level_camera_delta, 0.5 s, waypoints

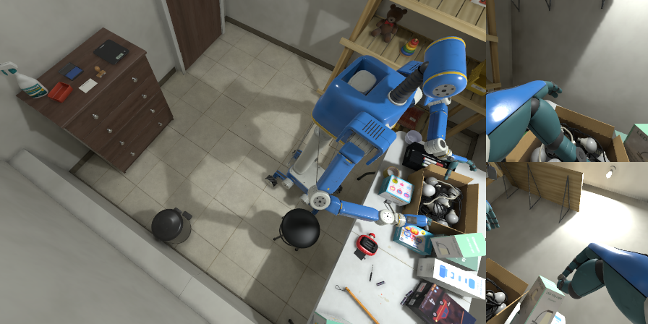R 914 1159 172, 81 59 -3, 57 -79 -22, 1, tips 15 37 123, 16 60 124, 6 45 63. L 1171 1153 412, 30 57 -76, -95 14 -27, 96, tips 16 31 112, 21 -124 112, 4 -124 114. Base. Camera 1531, 2 92 38, 100 -2 0

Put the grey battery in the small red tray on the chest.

R498498503500500500499t501515495i503484494m500499502 L497498503500500500499t500500500i500500500m500500500 B365499495
